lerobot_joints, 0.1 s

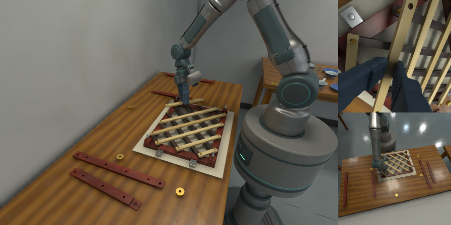R joints 37 33 111 14 55 -66, 409 -224 86, -12 34 -93, -31 88 36, 14. Torso joints 202. Base. Camera 522 604 576, -3 -83 -56, -100 2 2
{"j1.pos": 36.9, "j2.pos": 32.9, "j3.pos": 110.7, "j4.pos": 14.0, "j5.pos": 54.7, "j6.pos": -66.4, "grip.pos": 15, "t1.pos": 202.1, "forward.pos": 0.0, "left.pos": 0.0, "turn_left.pos": 0.0}

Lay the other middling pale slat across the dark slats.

{"j1.pos": 36.1, "j2.pos": 33.1, "j3.pos": 111.0, "j4.pos": 13.4, "j5.pos": 54.4, "j6.pos": -67.6, "grip.pos": 10, "t1.pos": 202.1, "forward.pos": 0.0, "left.pos": 0.0, "turn_left.pos": 0.0}
